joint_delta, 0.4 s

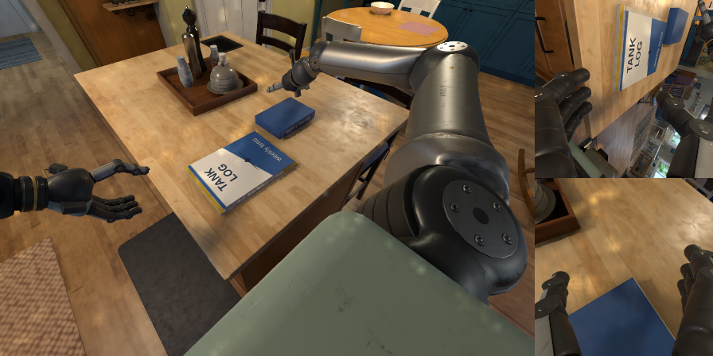R joints 106 75 -119 81 -34 -25 -157, 674 -683 97, 66 -44 -61, -48 -87 11, 126, tips 0 -77 143, 23 76 145, 0 76 145, -23 76 145. L joints 75 39 -67 104 -59 15 -115, 530 -30 141, -1 -79 -62, -1 -62 79, 79, tips 0 49 145, 23 -48 147, 0 -47 146, -23 -48 147. Torso joints 750. Camera 111 -54 541, 46 -43 -78, -68 -74 0

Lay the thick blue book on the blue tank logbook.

R515439553481283481733500t500482488i500518488m500518488r500519488 L500499500500500499500501t500500500i500500500m500500500r500500500
